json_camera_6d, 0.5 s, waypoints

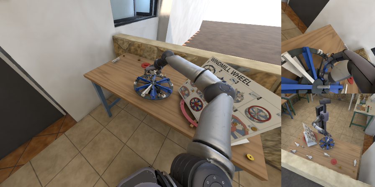R 58 -110 665, -1 68 73, -82 -43 39, 16, tips 13 25 104, 20 54 105, 5 54 105, -8 34 55. Base. Head -26 46. Camera 537, 0 -70 -72
{"arm": {"position": [0.058, -0.110, 0.665], "rotation": [-0.579, 0.592, -0.561, -0.816, -0.426, 0.392], "gripper": 0.016, "thumb": [0.013, 0.025, 0.104], "index": [0.020, 0.054, 0.105], "middle": [0.005, 0.054, 0.105], "ring": [-0.008, 0.034, 0.055]}, "base": [0.000, 0.000, 0.000], "head": [-0.448, 0.798]}

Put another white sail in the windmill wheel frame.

{"arm": {"position": [0.058, -0.110, 0.666], "rotation": [-0.579, 0.591, -0.562, -0.816, -0.424, 0.394], "gripper": 0.016, "thumb": [0.013, 0.025, 0.104], "index": [0.020, 0.054, 0.105], "middle": [0.005, 0.054, 0.106], "ring": [-0.008, 0.034, 0.056]}, "base": [0.089, 0.013, -0.002], "head": [-0.447, 0.798]}
